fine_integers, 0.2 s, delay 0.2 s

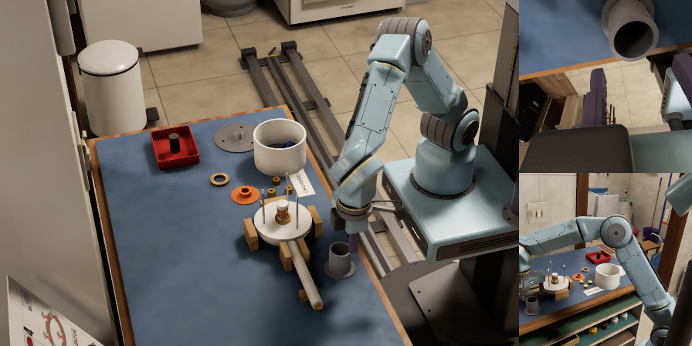R 447 380 983, 0 0 -100, -1 -100 0, 58. Camera 911 1550 2172, -18 -76 -62, -97 26 -3
44715,37993,98304,-31370,233,-75,5824

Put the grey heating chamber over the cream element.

46074,37797,94369,-31385,240,-61,5025
